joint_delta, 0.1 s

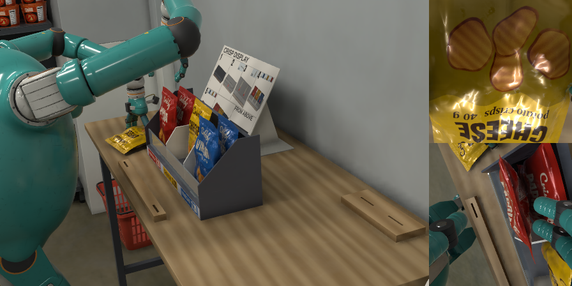R joints 109 48 -70 87 116 -87 98, 463 -25 238, -8 28 -96, 83 -52 -22, 60, tips 0 -39 146, 12 38 147, -12 38 147. L joints 88 57 -86 101 -93 72 -28, 463 175 -19, 0 0 -100, -2 -100 0, 112, tips 0 66 145, 12 -64 146, -12 -64 146. Torso joints 473. Base. Camera -401 -1499 672, 53 76 -36, 80 -59 -7

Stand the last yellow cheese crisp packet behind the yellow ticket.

R478539522543508556552501t500500500m500500500 L511509508508514512499482t500497501i500505501m500505501 B500500500
